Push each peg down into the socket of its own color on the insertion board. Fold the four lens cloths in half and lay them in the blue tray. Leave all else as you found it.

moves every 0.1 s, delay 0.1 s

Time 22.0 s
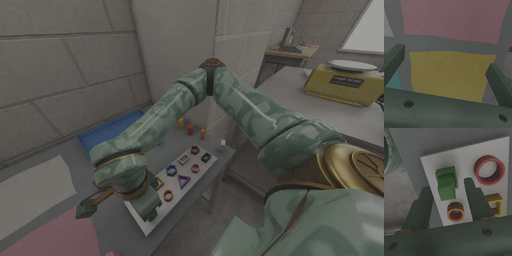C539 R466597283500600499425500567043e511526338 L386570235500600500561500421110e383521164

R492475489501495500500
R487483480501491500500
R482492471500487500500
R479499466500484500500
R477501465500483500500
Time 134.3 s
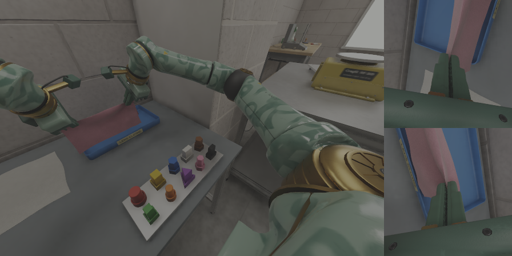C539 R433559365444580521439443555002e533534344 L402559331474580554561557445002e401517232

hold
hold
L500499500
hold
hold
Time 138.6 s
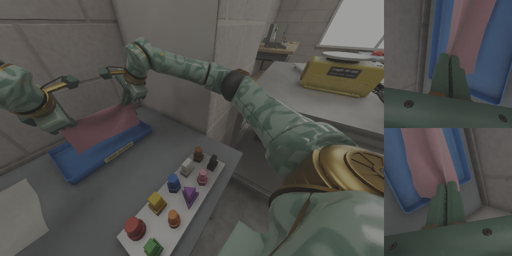C539 R429560366443579521439442554002e530534344 L399559332472579555561559447002e401518232

R480502509502497503500 L483502506502497502500
R479502509502498503500 L482502506502497502500
R478502509503498503500 L482502506502498503500
R478501508503497503500 L482502506502498503500
R479502508503497503500 L483502506502497503500
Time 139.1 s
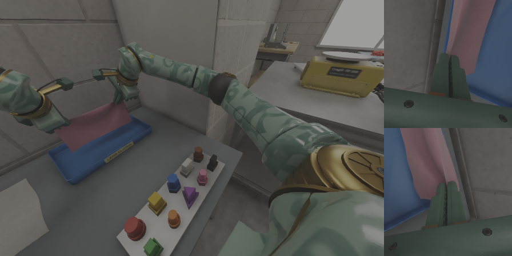C539 R417561372438576520439437548002e518536340 L389561336465576556561563452002e402521234

R480503509502498503500 L483503507502497503500
R481505509502498502500 L484505507502498502500
R482508509 L485508507502499502500
R484510508501499501500 L486511507
R488512508 L489512507
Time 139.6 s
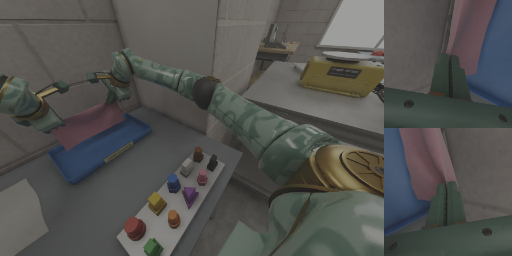C539 R406565377435573520439434544002e506538335 L380565340461573556560567456002e404526238

R491511507501500501500 L492511506
R493508504 L493508505
R495505503 L496506503
R498503502 L498502501
hold
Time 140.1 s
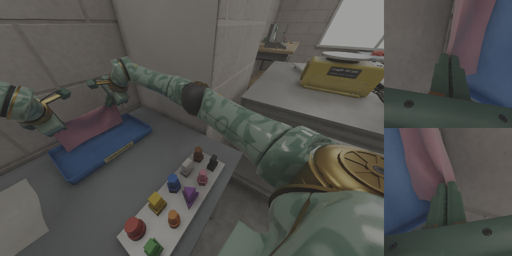C539 R402570380434573520440433543002e500539332 L376570343461573556560567456002e406530240

hold
hold
hold
hold
R501498500
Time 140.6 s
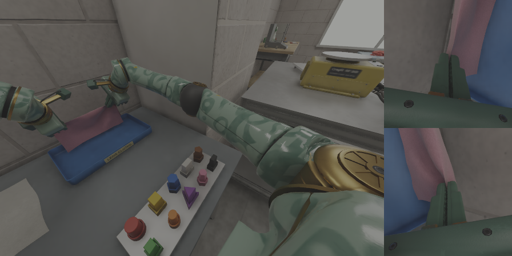C539 R402570380434573520440433543002e500539332 L376570343461572557560567456002e406529240

hold
hold
hold
hold
hold
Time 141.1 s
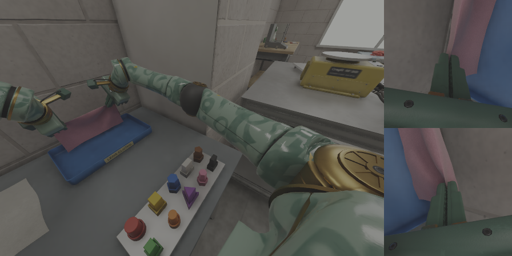C539 R402570380434573520440433543002e500539332 L376570343461572557560567456002e406529240

hold
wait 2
R503502498 L503502498500499500500
R505505496 L505505497
R507507494499500499500 L507507495499500499500
R509508493 L508508494
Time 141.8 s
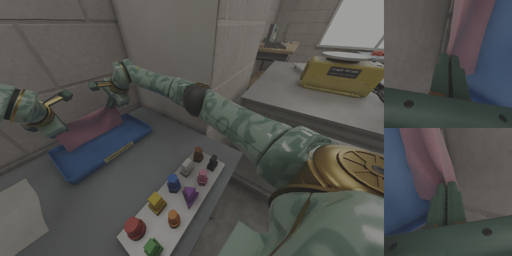C539 R404572379435573520439434544002e503541334 L378572342461573556561566456002e405530239

R510510492499500499500 L510510493499500498500
R511511492498500498500 L511511492499500498500
R512512492 L511511491498500498500
R511511491498499498500 L512511491498500498500
R512511491498500497500 L513511492498500497500
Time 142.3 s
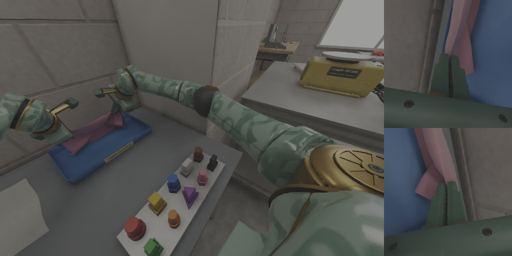C539 R409577375436575519438436545002e510544337 L382577339463575554563564455002e402530237

R512511491498500497500 L512511491498500497500
R511511491498500497500 L511512491498500497500
R512511492498500497500 L511512491498500497500
R511512492498500497500 L511512492498500497500
R511512492497500497500 L511511492498500497500
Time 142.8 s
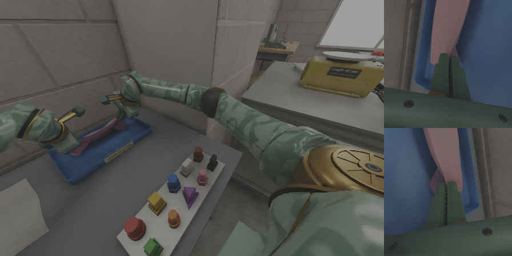C539 R415584370441579516434442548002e517546340 L389584334467579551566558452002e400532235

R511512491497499496500 L511512492497500497500
R512512492497499496500 L511512492497500496500
R511512492497500496500 L511512492497500496500
R511512492497500496500 L511512491497500496500
R511512492498500496500 L511512491497500496500
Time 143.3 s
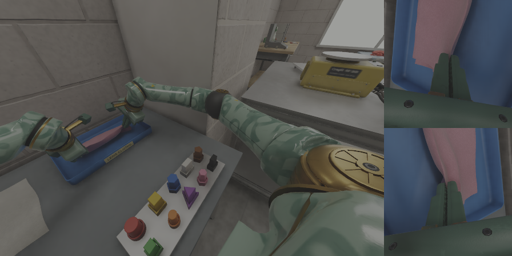C539 R420590366446583511431448550002e519548340 L394590330472583548569552450002e399533234

R512512492497500496500 L512511492497500496500
R511510492497500497500 L511510493498500496500
R509508493498500497500 L509508493498500497500
R507506495499500497500 L507506494498500498500
R505504496499500498500 L505504496499500498500
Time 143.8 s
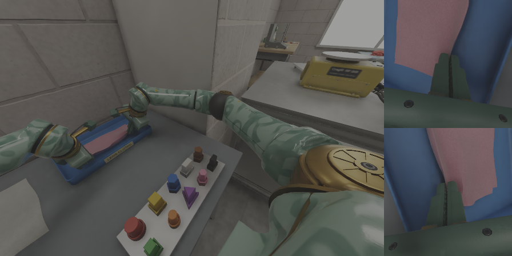C539 R426596363451587508428455552002e523550341 L399596326477587544572545448002e398536233

R503501497499500499500 L503502498
hold
hold
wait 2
R500499500500500500518 L501499499500500500518
hold
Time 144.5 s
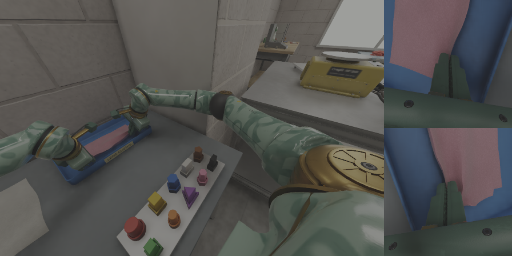C539 R426597362452588507427456553013e523550341 L400597326479588543573544448004e398536233

hold
hold
hold
hold
R503494498 L502493498499500500500
R505487496499500499500 L504487497
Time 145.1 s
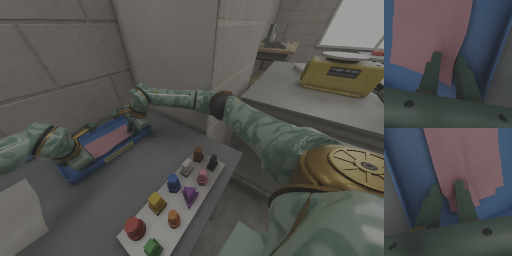C539 R426597362452588507427456553020e523549341 L400597326479588543573544448020e398536233

R507481495 L506481495499500499500
R507478492499500498500 L506478493499500498500
R504478490498501497500 L503478490497501497500
R500482486497502495500 L497481488496502496500
R495487481495504494500 L490487485494504495500
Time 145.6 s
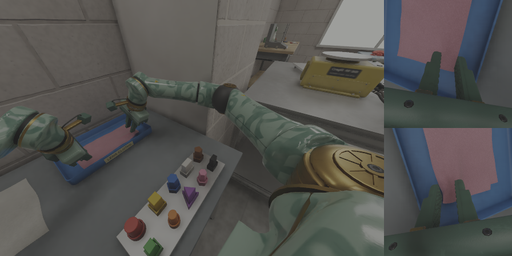C539 R429586357456590505426461555020e524543342 L402586322483590540574538445020e396529230

R491491478494505493500 L484491482493505494500
R488494475494506492500 L480494481493505493500
R487495474494506491500 L479495480493505492500
R487495474494506491500 L479495480492505492500
R487495475494506492500 L479495480492506493500
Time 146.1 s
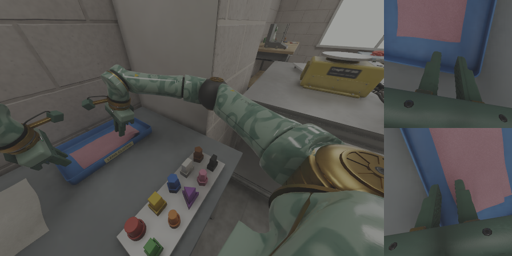C539 R423583345470595498428479566020e511537338 L392583312498596528572521434020e392527224

R487495475494506492500 L479495480492506493500
R487495475494505492500 L480495480492505493500
R488495477494505493500 L482495482493505494500
R491495481495504494500 L485495485494504495500
R494496486497503496500 L489496488496503496500
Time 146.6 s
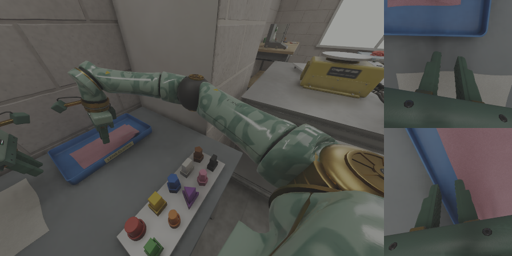C539 R416581333483598489433496575020e497534329 L382581302512598515567504426020e392526224

R495497490498502497500 L492498492497502498500
R497498494 L496499496498501499500
hold
hold
L500499499 B500501501
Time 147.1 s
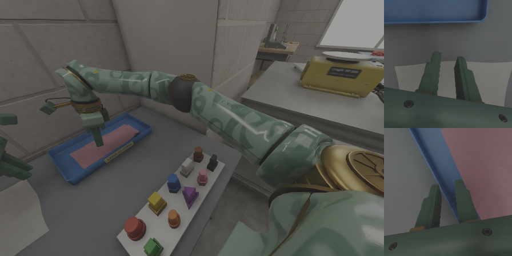C539 R415580330485598488435500576020e494533327 L379580300515598512565500424020e393526225

B500506510
B499516527
B498526545
R498499496 B497532556
B497534559
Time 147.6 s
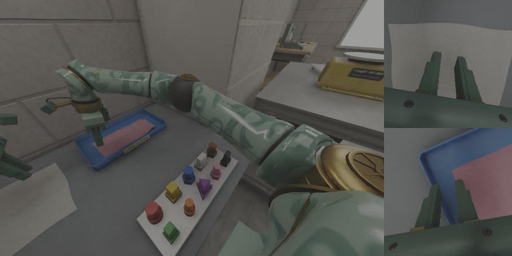C539 R415580330485598488435500576020e498533329 L379580300514598512565500424020e394526229

B498531554
B498524542
B499514524
hold
hold
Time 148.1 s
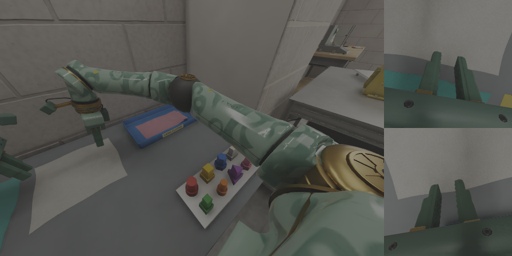C539 R415580330486598488435499576020e495533328 L379580300515598513565500424020e393526226

hold
hold
hold
hold
hold
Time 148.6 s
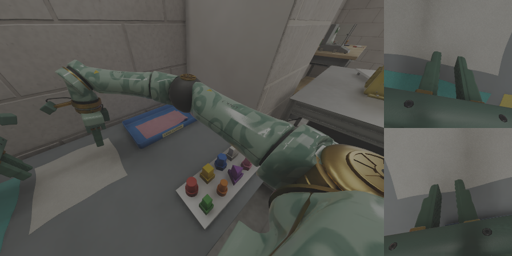C539 R415580330485598488435500576020e494533327 L379580300514598512565500424020e393526225

hold
R500500499500500500518 L500500499500500500518
R500504499 L500505499
R500510499 L500510499
R500516499 L500516499
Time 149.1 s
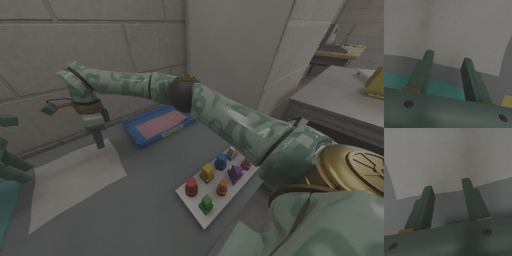C539 R414582330485598488435500576038e494534327 L379582300514598512565500424038e392527224

R500520499 L500520498
R500523499 L500523498
R500524499 L500524499
R500522499500500500500 L500522499
R500519499 L501518499
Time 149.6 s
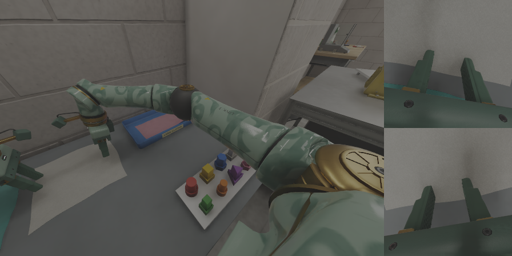C539 R414594330486598488435500576038e494541327 L379594300514598512565500424038e391534224

R500514499 L501514499
R501509499 L501509500
R501504500 L500505500
hold
hold
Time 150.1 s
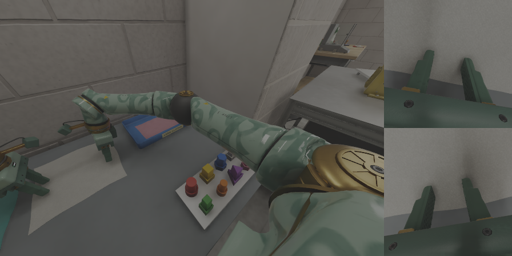C539 R414599330485598488435500576038e494543327 L379599300514598512565500424038e391537224

hold
R500500499 L501499500
R500501499 L501500500
R500502499 L501502500
R500503499 L501502500
R500503499 L501502500
R500502499 L501502500
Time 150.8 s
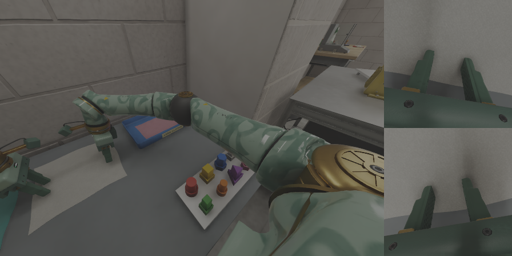C539 R414600330486598488435500576038e494544327 L379600300514598512565500424038e391537225

R500502500 L501503500
R500503500
R500504499
hold
R500503500
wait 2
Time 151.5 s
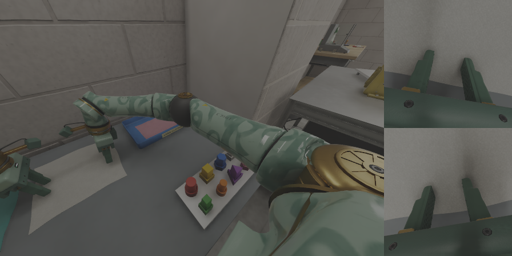C539 R414601330485598488435500576038e493544327 L379600300514598513565500424038e391537225

R500503499500500500497 L501503500500500499497
hold
L501502500
R500503500499500500497 L501502499500500500497
R500502500
R500502500500500500497 L501503500500501499497
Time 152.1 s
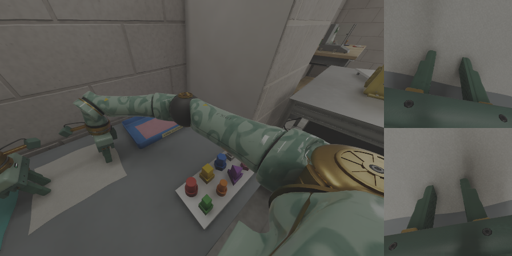C539 R414601330485598487435500576033e493544327 L379600300514598513566501425032e391537224

L501503500
R501503499500500499497 L501502500499500500497
hold
R500503499500500500497 L501503499500500500497
hold
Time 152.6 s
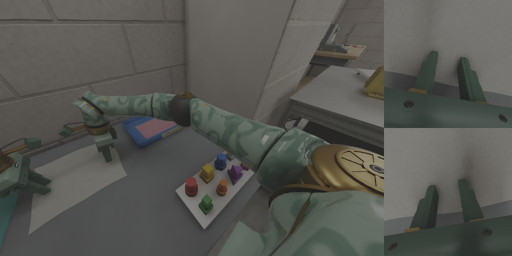C539 R414601330485598488435499576026e493544326 L379600300514598513566501424025e391537224

R501503499499500500497 L501503499500500499497
hold
R500503500500500499497 L501503500499500500497
hold
R501502500500500500497 L501503499500500500497
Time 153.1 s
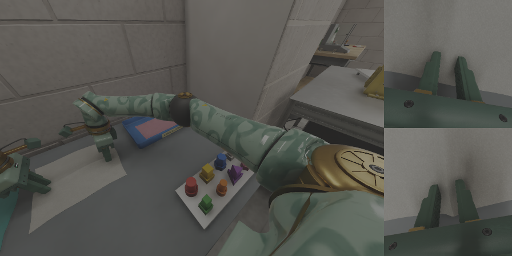C539 R413601330486598488435500576021e493544326 L379600300514598513566500425021e391537225

R501503499
R500503499499500500497 L500502499500500499497
hold
R500503500500500499497 L500503500500501500497
hold
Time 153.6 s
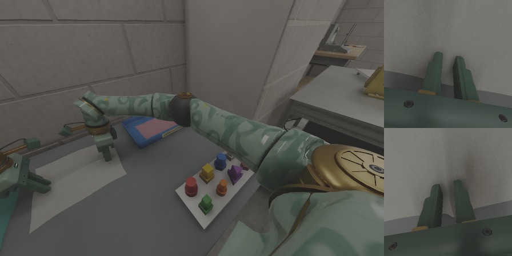C539 R413601330485598488435500576014e493544326 L379600300514598513566500425013e391537224

R501503499500500500497 L501503500499500500497
hold
R501503499499500500497 L500503499500500500497
hold
R500503500500500499497 L500503499500500500497
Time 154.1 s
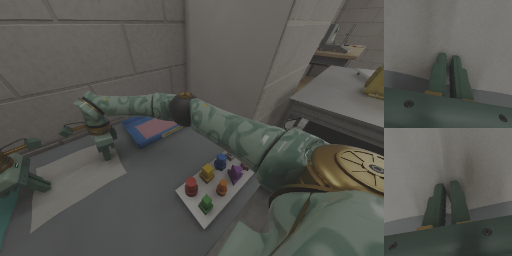C539 R414601330485598488435500576009e493544327 L379600300514598513565501424007e391537224

hold
R500503500500500500497
hold
hold
R501503500500500500508
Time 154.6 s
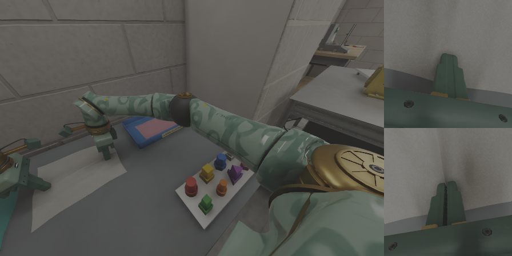C539 R413601330485598488435500576002e493544326 L379600300514598513566501424000e391537224

hold
hold
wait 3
R500503500500500499500
hold
hold
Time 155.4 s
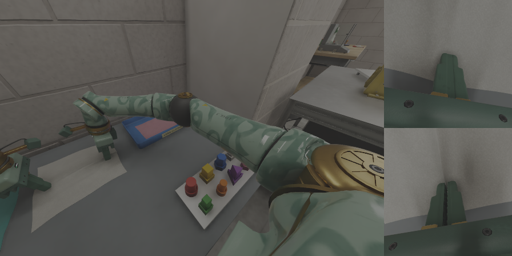C539 R413601330486598488435500576002e493544326 L379600300514598513566501424000e391537224

hold
hold
hold
hold
hold
hold
L501504500
hold
L500503499
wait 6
L501504500
hold
hold
L500503499
hold
hold
L501499499
L502494499
L501494500
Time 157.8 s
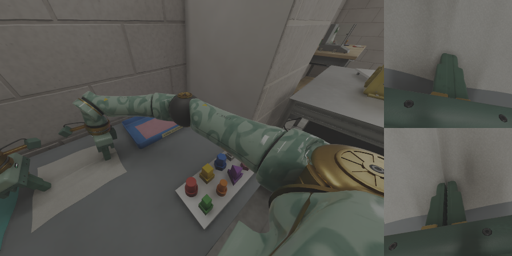C539 R414601330486598488435500576002e493544326 L379600300514598513566501424000e391537224

hold
L500500500
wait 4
L499501500
hold
L500500500
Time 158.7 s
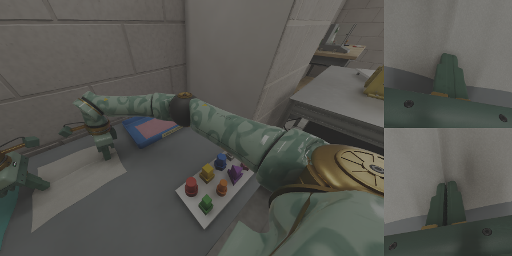C539 R414601330486598488435500576002e493544326 L379599300514598513566501424000e391536224

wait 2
L500500500500500500540
L500500500500500500540
L500500500500500500540
L500500500500500500511
hold
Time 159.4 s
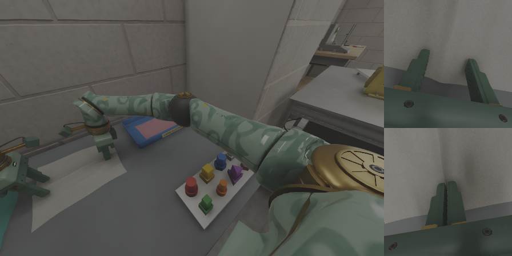C539 R414601330486598488435500576002e493544326 L379599300514598513566501424050e391536224

hold
hold
L501501500
hold
L500501500
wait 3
